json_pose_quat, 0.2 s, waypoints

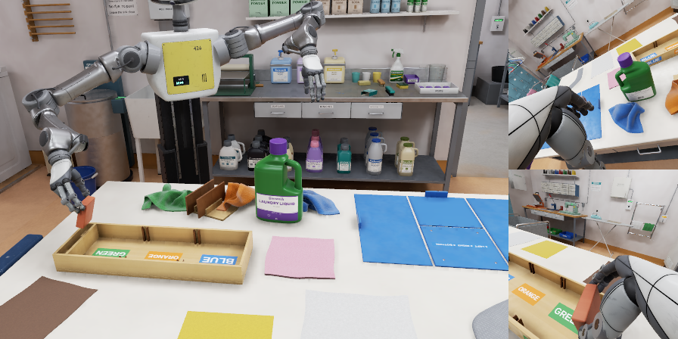R 620 -538 166, 30 37 -88, 88 -46 10, 64, tips 12 11 134, 26 91 135, 7 91 135, -11 46 60. L 542 335 365, 0 0 -100, -97 26 0, 104, tips 9 10 133, 25 -112 135, 7 -113 135, -11 -113 131. Base. Camera 1878 -572 746, -82 40 -40, 45 89 -4
{"right": {"position": [0.620, -0.538, 0.166], "rotation": [0.082, -0.822, -0.513, -0.233], "gripper": 0.064, "thumb": [0.012, 0.011, 0.134], "index": [0.026, 0.091, 0.135], "middle": [0.007, 0.091, 0.135], "ring": [-0.011, 0.046, 0.060]}, "left": {"position": [0.542, 0.335, 0.365], "rotation": [0.001, -0.609, 0.793, 0.001], "gripper": 0.104, "thumb": [0.009, 0.010, 0.133], "index": [0.025, -0.112, 0.135], "middle": [0.007, -0.113, 0.135], "ring": [-0.011, -0.113, 0.131]}, "base": [0.000, 0.000, 0.000]}

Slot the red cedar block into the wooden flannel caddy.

{"right": {"position": [0.622, -0.563, 0.166], "rotation": [0.124, -0.830, -0.464, -0.283], "gripper": 0.049, "thumb": [0.015, 0.039, 0.130], "index": [0.025, 0.076, 0.134], "middle": [0.006, 0.077, 0.133], "ring": [-0.011, 0.046, 0.061]}}
